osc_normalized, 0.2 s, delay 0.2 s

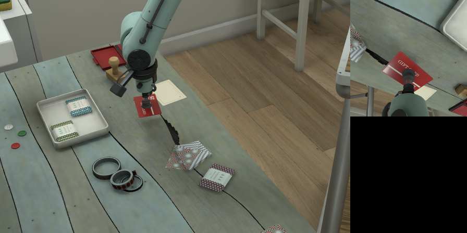R 386 -659 55, 0 0 -100, 0 -100 0, 0. Camera 1394 -155 872, -73 -31 -60, -35 93 -6

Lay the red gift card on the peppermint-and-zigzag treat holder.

[0.141, 0.223, -0.023, 0.000, 0.000, 0.000, 1.00]
